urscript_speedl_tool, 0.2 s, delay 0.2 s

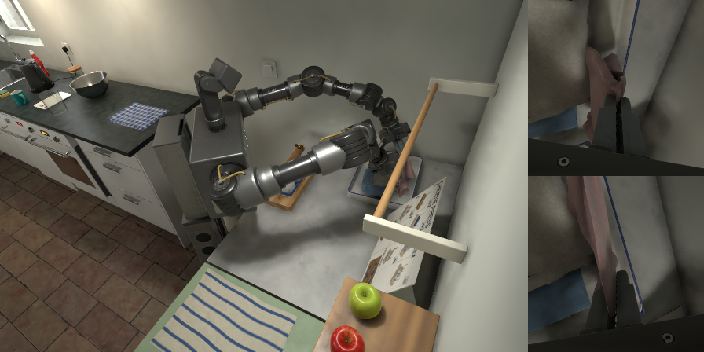R 402 910 945, 61 79 4, 71 -53 -46, 4. L 453 887 1052, 35 84 -42, 71 -52 -47, 3. Base. Camera 1026, -10 66 75, 99 14 0

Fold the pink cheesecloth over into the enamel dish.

speedl(in_tool([-0.013, -0.095, 0.010, 0.03, -0.01, 0.01]), a=5) # right
rq_move(248) # right
speedl(in_tool([-0.008, -0.099, 0.013, 0.02, 0.00, 0.01]), a=5) # left
rq_move(247) # left
set_base([0.000, 0.000, 0.00])
